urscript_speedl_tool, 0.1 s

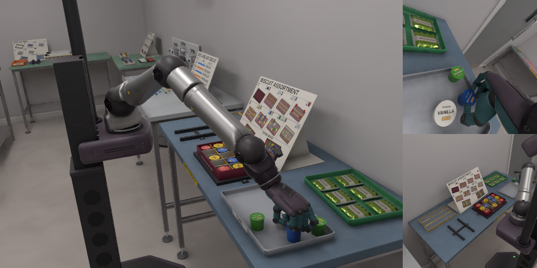R 196 577 829, 0 100 0, 80 0 -60, 22, tips 17 20 106, 17 71 107, 6 44 74, -10 40 66, -22 39 59. Base. Camera 1460, -3 34 94, 100 7 0

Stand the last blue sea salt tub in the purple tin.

speedl(in_tool([0.005, -0.009, -0.041, 0.00, 0.00, 0.00]), a=5)
rq_move(237)
set_thumb([0.000, 0.000, 0.000])
set_index([0.000, 0.000, 0.000])
set_middle([0.000, 0.000, 0.000])
set_ring([0.000, 0.000, 0.000])
set_little([0.000, 0.000, 0.000])
set_base([0.000, 0.000, 0.00])
